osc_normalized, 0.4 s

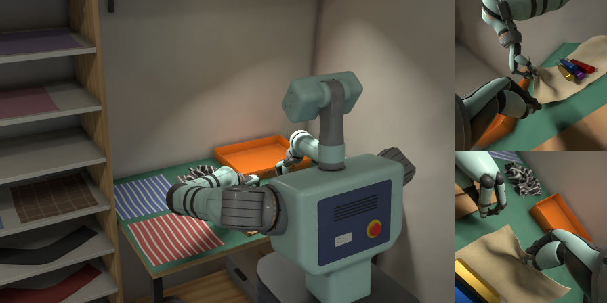R 561 -233 62, -19 -2 -98, 98 11 -19, 0, tips 13 36 104, 19 44 106, 3 38 105. L 562 -116 47, 12 -41 -90, -26 87 -43, 0, tips 11 -42 102, 19 -36 103, 3 -42 105. Base. Camera -789 782 1013, 78 -44 -44, -48 -87 2

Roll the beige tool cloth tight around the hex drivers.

[-0.132, -0.027, 0.116, 0.030, -0.276, -0.002, 1.00, 0.000, 0.000, 0.000, 0.000, 0.000, 0.000, 0.000, 0.000, 0.000, -0.220, 0.127, 0.121, -0.001, 0.002, -0.161, 1.00, -0.005, 0.043, 0.012, 0.004, -0.029, 0.009, 0.001, -0.018, 0.006, 0.000, 0.000, 0.000]
